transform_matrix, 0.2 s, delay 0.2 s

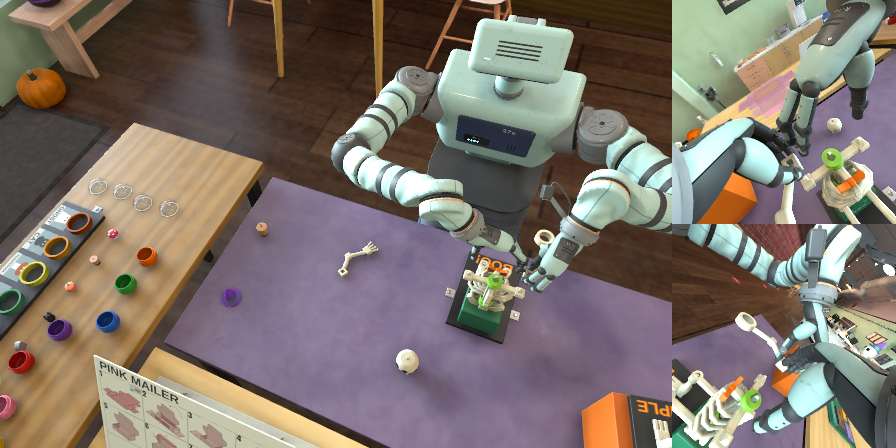R 540 89 279, 0 19 -98, -2 98 19, 73, tips 12 -3 105, 18 83 105, 4 82 105. L 541 156 269, -1 -28 -96, -100 1 1, 14, tips 13 -25 106, 19 -52 105, 3 -52 105. Base. Camera 1065 34 1098, -49 -28 -82, -40 91 -7
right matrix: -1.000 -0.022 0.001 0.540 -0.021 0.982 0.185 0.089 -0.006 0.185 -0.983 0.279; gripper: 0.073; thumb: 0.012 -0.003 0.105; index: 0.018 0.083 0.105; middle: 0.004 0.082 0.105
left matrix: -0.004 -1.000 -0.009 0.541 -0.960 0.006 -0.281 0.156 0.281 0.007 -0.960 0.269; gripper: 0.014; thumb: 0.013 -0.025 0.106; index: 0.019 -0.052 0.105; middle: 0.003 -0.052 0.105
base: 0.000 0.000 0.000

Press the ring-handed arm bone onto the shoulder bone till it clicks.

right matrix: -1.000 -0.022 0.001 0.540 -0.021 0.982 0.187 0.088 -0.005 0.187 -0.982 0.279; thumb: 0.012 -0.002 0.105; index: 0.018 0.083 0.106; middle: 0.004 0.083 0.105
left matrix: -0.004 -1.000 -0.009 0.543 -0.960 0.007 -0.280 0.156 0.280 0.008 -0.960 0.245; gripper: 0.000; thumb: 0.015 -0.050 0.097; index: 0.018 -0.038 0.099; middle: 0.003 -0.044 0.102
